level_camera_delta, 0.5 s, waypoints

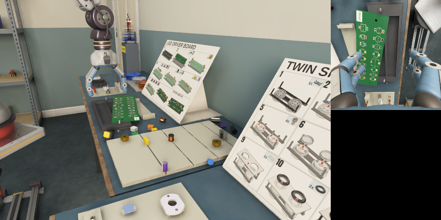R -220 231 795, 1 100 0, -92 1 -40, 107, tips 18 -61 147, 18 61 146, -18 61 146, -18 -61 146. Base. Camera 339, 0 37 93, 100 0 0

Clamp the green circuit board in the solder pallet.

R502566500500500500501t500500499i500500500m500500500r500500500
